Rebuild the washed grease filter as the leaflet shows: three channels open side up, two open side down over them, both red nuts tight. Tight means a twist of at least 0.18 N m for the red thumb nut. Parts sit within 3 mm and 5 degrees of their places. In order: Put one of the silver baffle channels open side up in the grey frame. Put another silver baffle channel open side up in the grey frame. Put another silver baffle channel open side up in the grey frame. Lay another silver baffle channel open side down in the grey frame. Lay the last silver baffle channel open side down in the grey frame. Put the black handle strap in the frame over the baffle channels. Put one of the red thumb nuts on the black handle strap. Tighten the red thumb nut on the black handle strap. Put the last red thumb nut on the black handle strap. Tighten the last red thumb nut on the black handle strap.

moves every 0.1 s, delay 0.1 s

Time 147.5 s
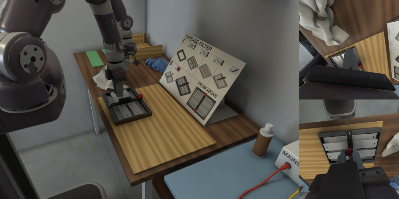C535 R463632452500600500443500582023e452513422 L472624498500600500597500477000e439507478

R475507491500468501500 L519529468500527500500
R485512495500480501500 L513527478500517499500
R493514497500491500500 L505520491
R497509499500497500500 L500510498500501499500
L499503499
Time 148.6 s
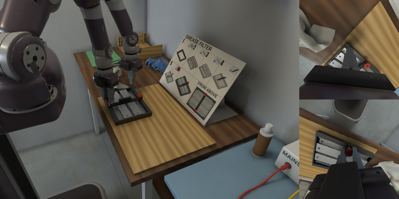C535 R454638450500600499414500552023e446516424 L478638488500600500585500447000e448519473

hold
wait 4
R500503498501499500500 L499504498
R499507497 L499510498
R499509498 L500515498
R499508498 L500517498
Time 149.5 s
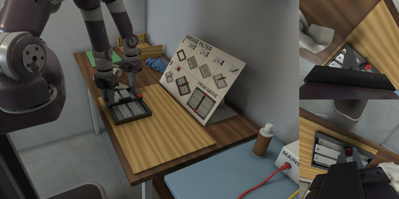C535 R454640449500600500414499551023e446517425 L478641488500600500585500447000e449520474

R500507499 L499514499
R500506499 L499508499
L500503499
R499501498
hold
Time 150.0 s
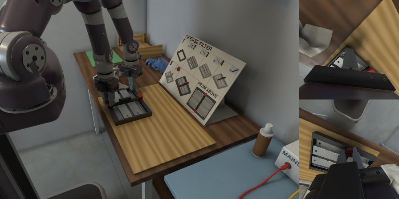C535 R454643449500600500414500551023e447520426 L478646487500600500585500447000e450526474

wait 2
R499501498500525500500
R499501498500550500500
R499501498500559500500
R499501498499560500500
R499501498499561501500
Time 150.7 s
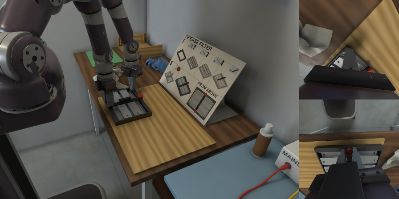C535 R454643449500600500455500589023e447520426 L478646487500600500585500447000e450526474

R499501499500561501500
R499501499500561500500
R499501499500561500500
R499501499500561501500
R499501499500561501500
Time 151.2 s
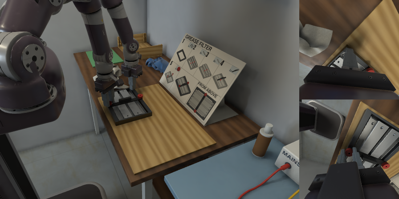C535 R454643449500600500569500572023e447520426 L478646487500600500585500447000e450526474

R499501499500561500500
R499501499500561500500
R499500499500561501500
R499500499500561501500
R499500499500561500500
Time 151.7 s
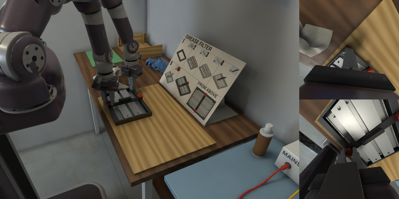C535 R454643449500600500598500480023e447520426 L478646487500600500585500447000e450526474

R499500499500560500500
R500500499500560501500
R500500499500560501500
R500500499500560500500
R500500499500560500500
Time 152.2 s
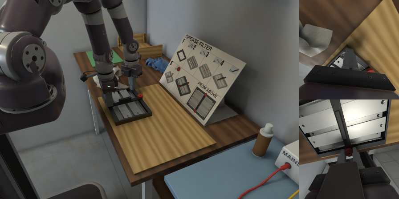C535 R454643449500600500525500403023e447520426 L478646487500600500585500447000e450526474

R500500499501560500500
R500500499500560500500
R500500499500560500500
R500500498500560499500
R500500498500560500500
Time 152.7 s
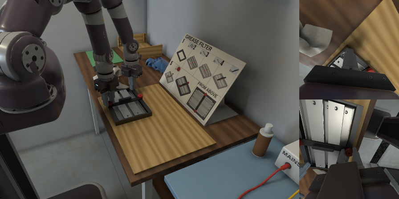C535 R454643449499600500417499444023e447520426 L478646487500600500585500447000e450526474

R499500498500556500500
R499500498500536500500
R499500498500513500500
hold
hold
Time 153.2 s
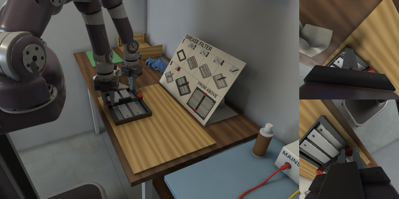C535 R454643449500600500400500507023e447520426 L478646487500600500585500447000e450526474

R499500498500475500510
R499500498500450500500
R499500498500439500500
R500499500500439500500
R500499500500440500500
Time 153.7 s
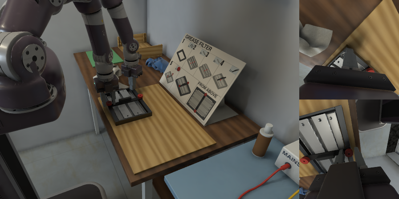C535 R453643449499600500419499441033e447520426 L478646487500600500585500447000e450526474

R500499499500440500500
R500499499501440500500
R500500499501440500500
R500500499500440500500
R500499499500440500500
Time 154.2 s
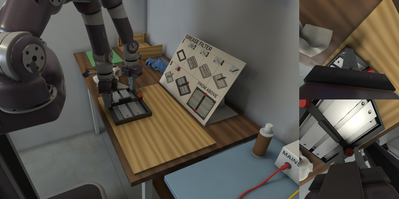C535 R454643449500600500506500400033e447520425 L478646487500600500585500447000e450526474

R500499499500440500500
R500499499500439500500
R499500499500440500500
R499500499500440500500
R500499499500440500500
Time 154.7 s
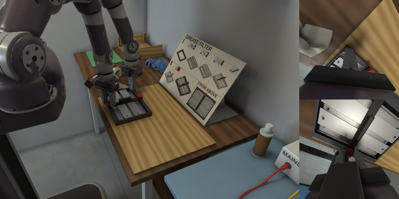C535 R454643449499600500592501462033e447520425 L478646487500600500585500447000e450526474

R500499499500440500500
R500499498500440500500
R500500498501440500500
R500499499501440500500
R500499499500440500500
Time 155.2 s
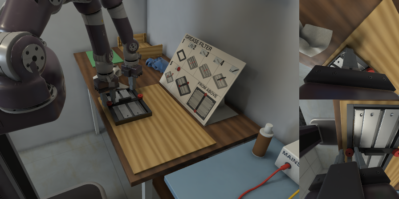C535 R454643449499600500575501566033e447520425 L478646487500600500585500447000e450526474

R500499499500440499500
R499500499501439500500
R499499499501440500500
R500499499500440500500
R500499499500440500500
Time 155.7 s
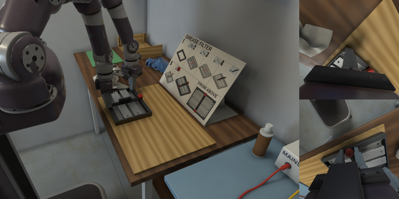C535 R453643449499600500473500596033e447520425 L478646487500600500585500447000e450526474

R500500499500444500500
R500499499501465500500
R500499499501487500500
hold
hold
